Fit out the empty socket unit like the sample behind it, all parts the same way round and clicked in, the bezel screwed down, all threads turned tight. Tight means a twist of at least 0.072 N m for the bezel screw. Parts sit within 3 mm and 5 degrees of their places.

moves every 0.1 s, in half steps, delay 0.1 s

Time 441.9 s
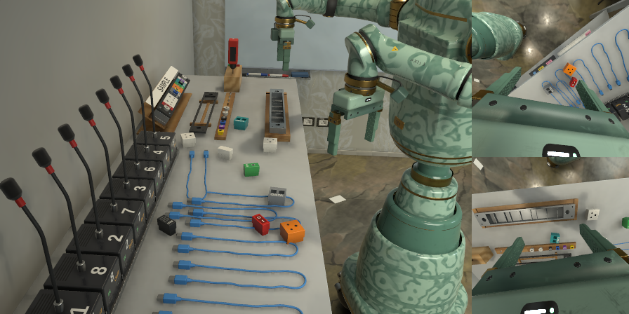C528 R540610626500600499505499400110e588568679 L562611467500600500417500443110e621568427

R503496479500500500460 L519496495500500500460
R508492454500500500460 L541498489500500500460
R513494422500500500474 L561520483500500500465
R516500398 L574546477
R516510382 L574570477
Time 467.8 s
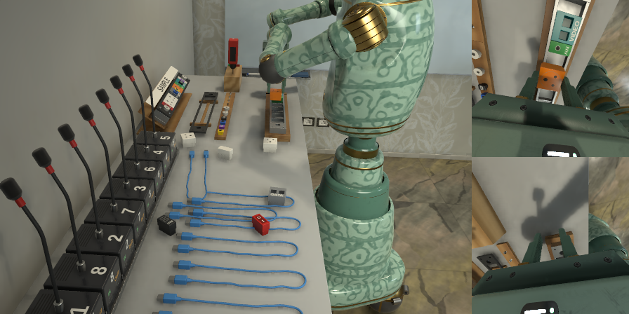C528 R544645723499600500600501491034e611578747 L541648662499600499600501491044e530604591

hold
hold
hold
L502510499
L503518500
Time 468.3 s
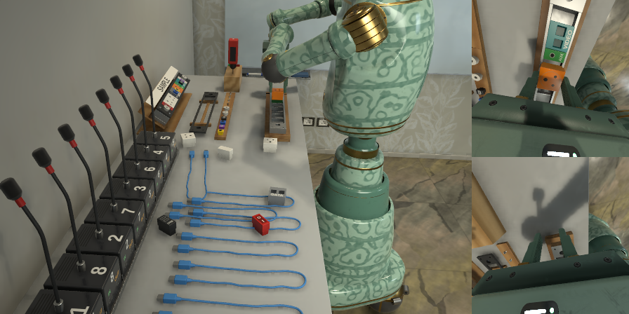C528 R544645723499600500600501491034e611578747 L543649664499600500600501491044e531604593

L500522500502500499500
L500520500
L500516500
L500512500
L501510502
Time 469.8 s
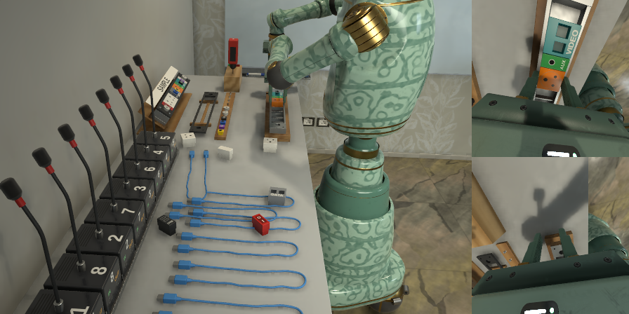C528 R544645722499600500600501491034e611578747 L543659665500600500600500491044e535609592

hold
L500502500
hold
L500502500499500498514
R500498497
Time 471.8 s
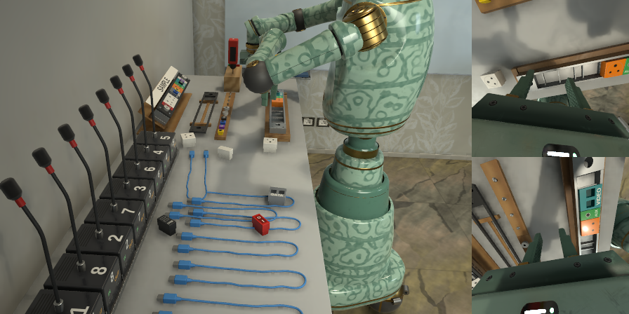C528 R517644671500600500600500491034e568591727 L530645623499600501543499590063e516599554

R446510392 L488496398499414498500
R444512390 L489496397499414498500
R444516390 L492500397499414498500
R444520393e457516387 L492500397499414498500e535480395
R445524397 L492500397499412498500
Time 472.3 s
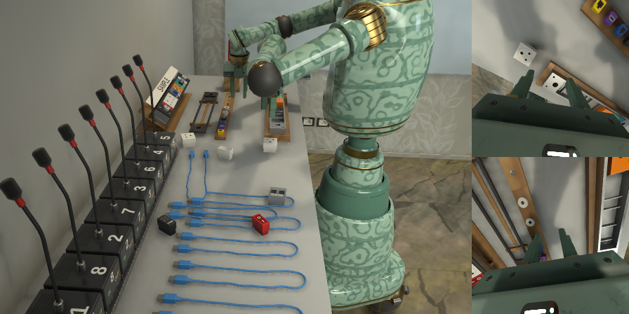C528 R501647641500600500600500491034e548594700 L527645596499600500464499593063e517592526

R448528400 L493502399499414498500
R455528412 L493502399498416501500
R462528430 L493502399498416501500
R474524454 L495504400499414498500
R484518472 L496506402499414498500
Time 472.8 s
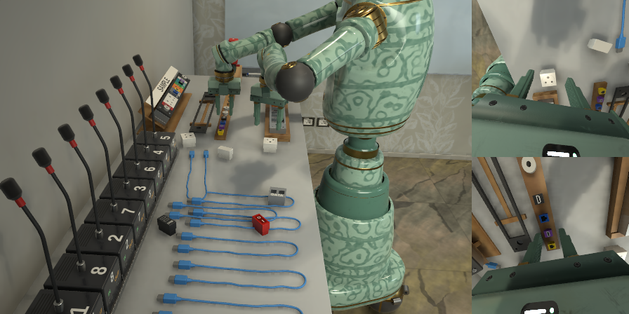C528 R489654617501600500600499491034e542595669 L525645568499600500407499538063e533584499

R491510489 L497506400500416500500
R497504497500500503500 L497506400500416500500
L500508401500416500500
L500510401500416500500
L500512401500416500500
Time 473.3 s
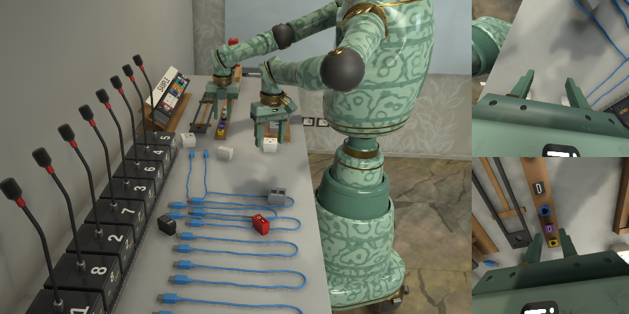C528 R488656614499600500600501491034e542594662 L524648538500600500413500451063e560568479

L503514401500416500500
L507516403500416500500
L507518405500420500500
L509520411499436498500
L511522420497456500500e533484496
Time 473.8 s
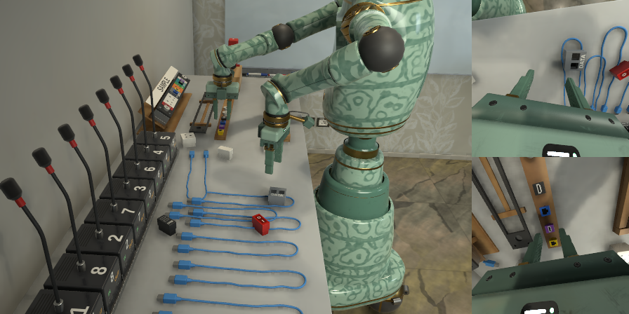C528 R488656615499600500600501491034e542594662 L525652514501600500465500406063e572559476

L512520440498478501500
L509514461
L506508479
hold
L500498500500500500500
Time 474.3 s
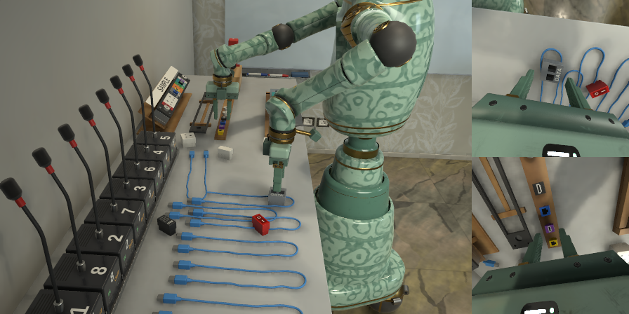C528 R488656615499600500600501491034e542594662 L528657502500600500479500402063e578556475

hold
hold
R498512501500498500500 L500500500
R498524501499496498500 L499500498
R500530500
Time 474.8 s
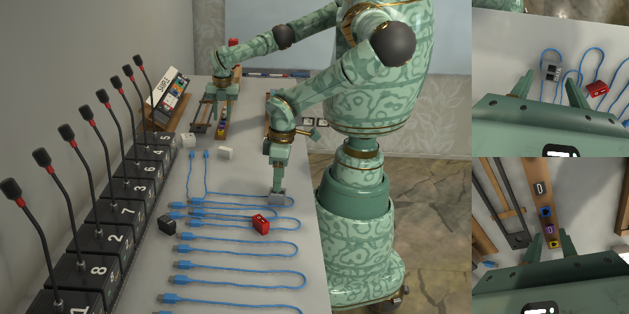C528 R488658615499600500600501492034e543595662 L527657502500600500479500402063e578556475

R500528500
R501522502
R501514502
R500506500
R500502500500500500466
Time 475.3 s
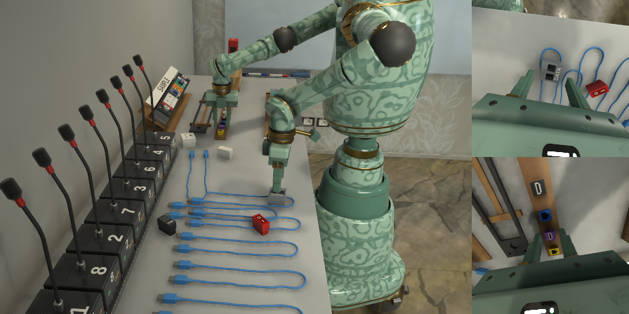C528 R488664615500600499600500493034e544597659 L527657501500600500479500402063e578556475

hold
hold
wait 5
R500496500
R501478502
R505460506
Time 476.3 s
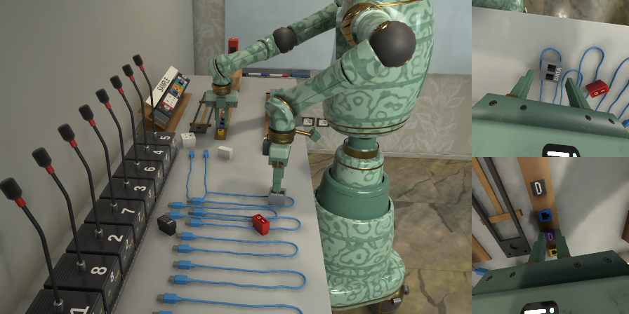C528 R487664615500600499600500493019e544596660 L527657501500600500479500402063e578556475

R523448530
R546444555500502500500
R564452579e510502630
R574464592
R581476597
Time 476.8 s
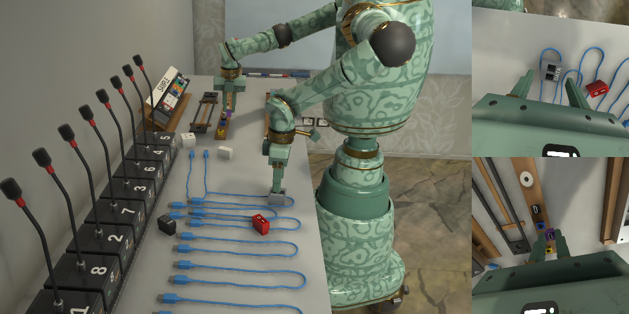C528 R496651625498600499600502492019e544597681 L527657501500600500479500402063e578556475

R581482597
R582488598
R582492598
R582494598
R582498598500502497500e583494593
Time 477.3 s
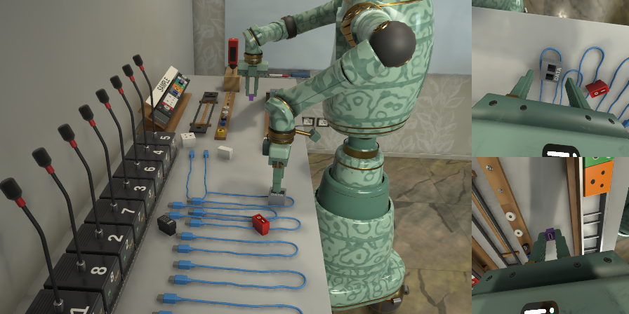C528 R517647652498600499600502492019e557595713 L527657501500600500479500402063e578556475

R579502598e592494585
R577504595e597490575
R568506581
R555510566
R538510549
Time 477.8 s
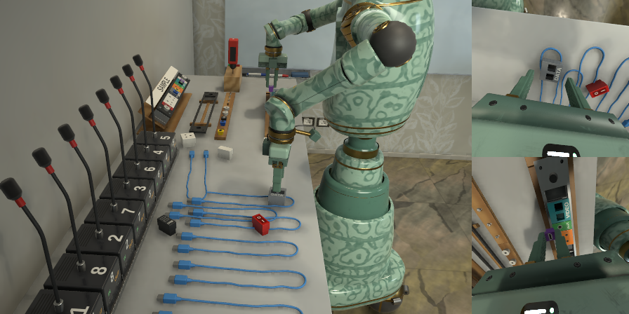C528 R538647677498600499600501491019e581593735 L527657501500600500479500402063e578556475

R524508532
R513506515
hold
hold
hold
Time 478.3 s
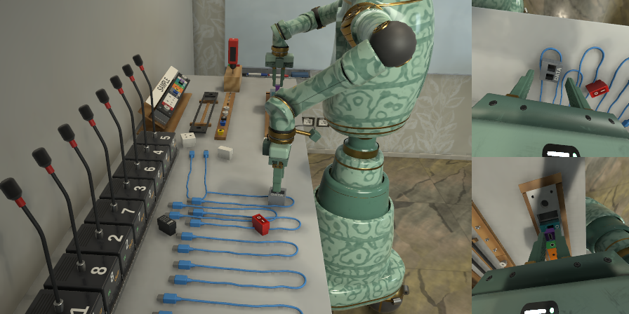C528 R544649684499600500600501491019e591591740 L527657501500600500479500402063e578556475

R500506500
R500514500
R500516500
R500512500
R500508500
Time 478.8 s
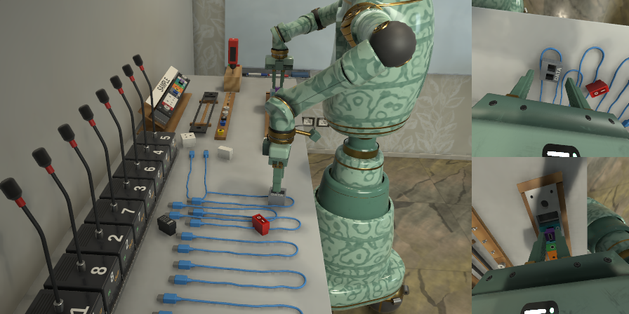C528 R544652684499600499600501491019e591592740 L527657501500600500479500402063e578556475

R500508500
R502508499
R502512499
L500500500
R502512499500500500500
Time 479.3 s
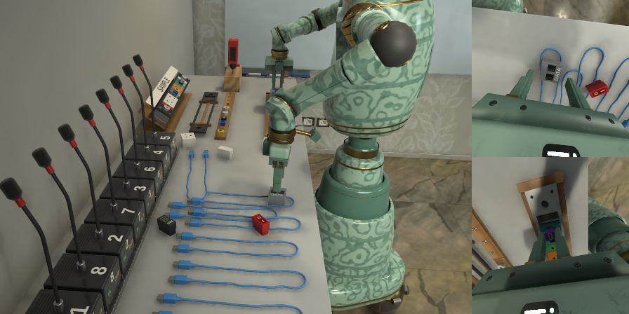C528 R544653684499600500600501491019e591593739 L527657501500600500479500402063e578556475

R500504500
hold
R500502500
R500510500
R500518500
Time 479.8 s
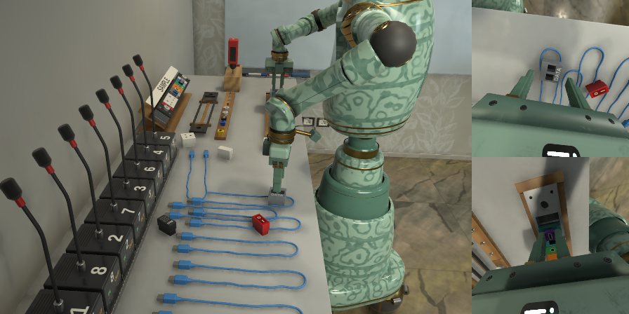C528 R544654684499600500600501491019e591594739 L527657501500600500479500402063e578556475

R500520500
R500524500
R500522500
R500524500
R500516500
